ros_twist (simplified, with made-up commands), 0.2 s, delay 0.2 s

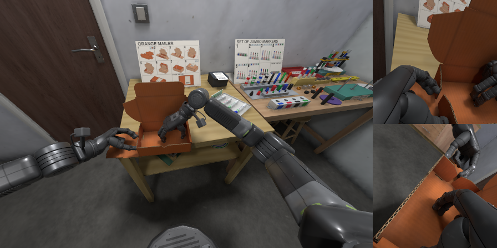R 509 -47 817, 1 0 -100, -1 100 0, 67, tips 15 6 124, 22 90 125, 6 85 124, -10 40 61, -21 39 55. L 498 117 846, 4 -79 -62, -100 -7 2, 43, tips 13 -16 126, 23 -71 124, 6 -77 124, -10 -40 63, -21 -39 56. Base. Head -12 36. Camera 155 -16 1268, 68 -17 -71, -21 -98 4

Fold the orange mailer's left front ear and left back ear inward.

right_twist: {linear: {x: 0.002, y: -0.002, z: -0.001}, angular: {x: 0.00, y: 0.00, z: 0.00}}
right_gripper: {position: 0.068}
right_thumb: {thumb_x: -0.002, thumb_y: -0.006, thumb_z: -0.001}
right_index: {index_x: 0.000, index_y: 0.005, index_z: -0.004}
right_middle: {middle_x: 0.000, middle_y: 0.006, middle_z: 0.001}
right_ring: {ring_x: 0.000, ring_y: 0.000, ring_z: 0.009}
right_little: {little_x: -0.001, little_y: -0.002, little_z: 0.005}
left_twist: {linear: {x: 0.002, y: -0.110, z: -0.001}, angular: {x: 0.00, y: 0.00, z: 0.00}}
left_gripper: {position: 0.030}
left_thumb: {thumb_x: 0.002, thumb_y: -0.039, thumb_z: -0.008}
left_index: {index_x: 0.000, index_y: 0.006, index_z: 0.002}
left_middle: {middle_x: 0.000, middle_y: 0.005, middle_z: 0.000}
left_ring: {ring_x: 0.000, ring_y: -0.003, ring_z: -0.005}
left_little: {little_x: -0.001, little_y: 0.000, little_z: -0.007}
cmd_vel: {linear: {x: 0.000, y: 0.000}, angular: {z: 0.00}}
head: {pan: 0.00, tilt: 0.00}
